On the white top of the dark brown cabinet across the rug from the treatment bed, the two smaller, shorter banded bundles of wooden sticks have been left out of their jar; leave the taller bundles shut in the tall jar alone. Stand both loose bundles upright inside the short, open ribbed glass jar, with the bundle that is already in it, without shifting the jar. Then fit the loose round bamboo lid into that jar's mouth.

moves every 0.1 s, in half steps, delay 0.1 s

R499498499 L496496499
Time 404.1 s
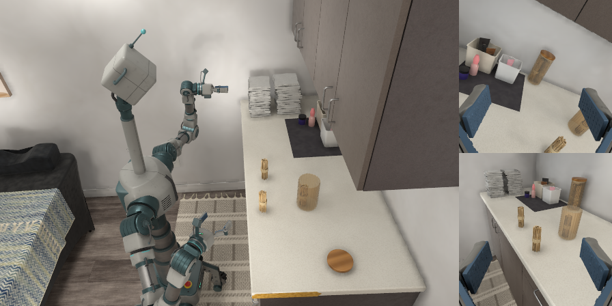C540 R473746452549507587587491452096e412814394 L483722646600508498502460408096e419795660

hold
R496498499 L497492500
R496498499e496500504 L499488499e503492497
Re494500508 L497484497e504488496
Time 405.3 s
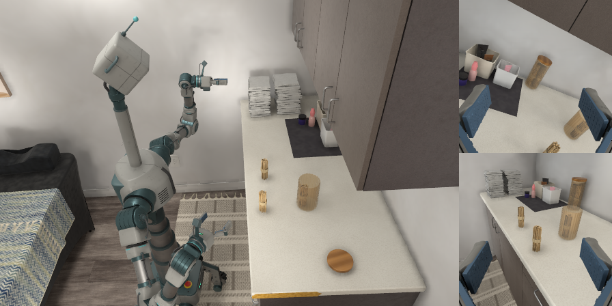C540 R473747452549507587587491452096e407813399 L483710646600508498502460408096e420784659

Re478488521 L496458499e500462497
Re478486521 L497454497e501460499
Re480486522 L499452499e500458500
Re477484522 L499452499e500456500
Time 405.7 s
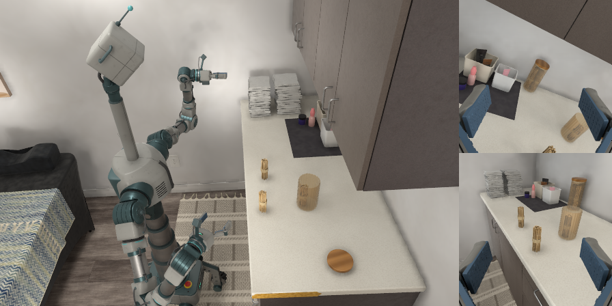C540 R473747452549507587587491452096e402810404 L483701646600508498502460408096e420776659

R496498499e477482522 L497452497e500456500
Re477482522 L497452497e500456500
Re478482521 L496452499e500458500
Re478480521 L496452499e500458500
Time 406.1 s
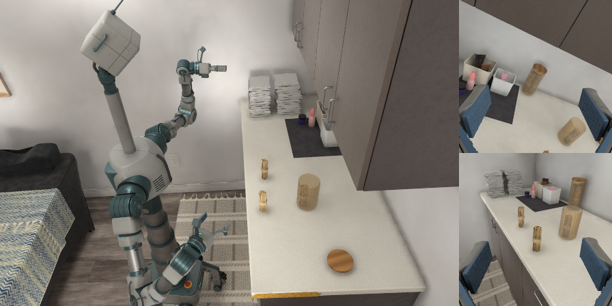C540 R473746452549507587587491452096e397807409 L483691646600508498502460408096e420766659

Re478478521 L497452497e500458500
Re478476521 L497454497e501458499
Re478476521 L497458497e501462499
Re478474521 L497458497e503464497
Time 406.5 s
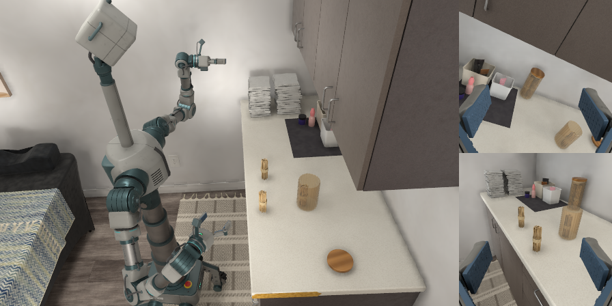C540 R473746452548507587587491452096e393802414 L483682646600508498502460408096e420756659

R496498499e478474521 L497462497e504468496
Re481476518 L497464497e503470497
Re486478514 L497466497e501472499
Re489482511 L497470497e501476499
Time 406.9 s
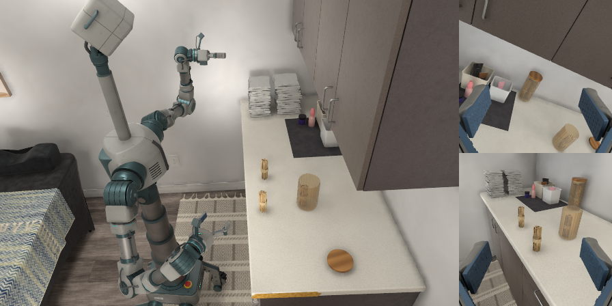C540 R473746452549507587587491452096e388797419 L483674646600508498502460408096e420749658

R497496497e491484508 L497474497e500478500
Re493486507 L497478497e500482500
L496482499e500486500
L494486497e500490500
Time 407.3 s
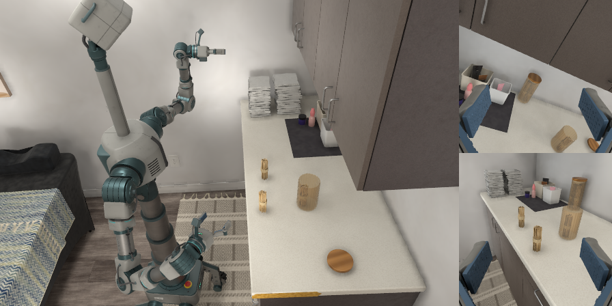C540 R473746452548507587587491452096e386794421 L483670646600508498502460408096e420744658

L496490496e504494499
Le504498499
hold
hold
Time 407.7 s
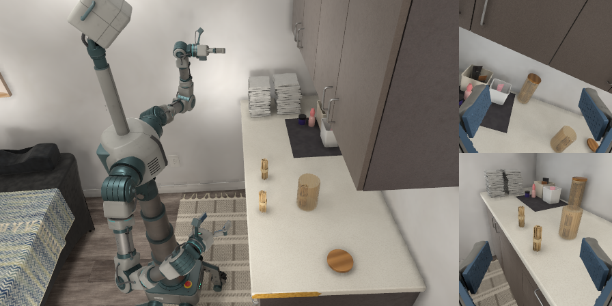C540 R473746452548507587587491452096e385793421 L483669646600508498502460408096e421743658

B501498501
B506492503
B514483506
B523472509
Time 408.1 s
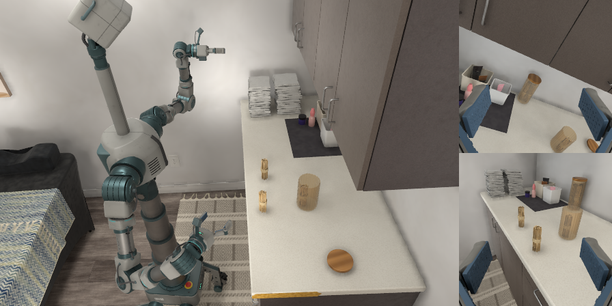C540 R474746451548507587588491453096e386793420 L483669646600508499502460409096e421743657

B530463512
B535457515
B539453516
B540452516
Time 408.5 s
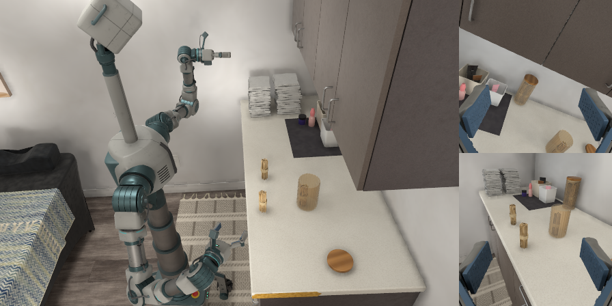C540 R489746436545507589589491456096e400792404 L491669631600508503506460409096e427741643

B540453517
B537457516
B533462514
B526469511
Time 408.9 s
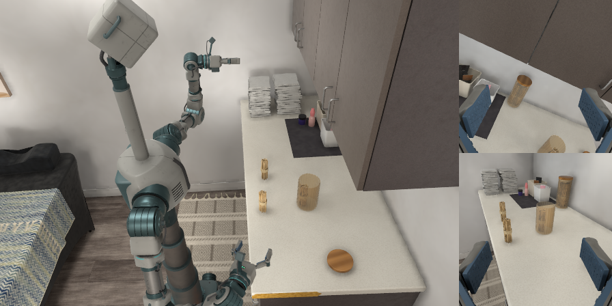C540 R508747418540506591591492460096e421792383 L500668612599508508510461409096e436742623

B518478508
B510488504
hold
hold
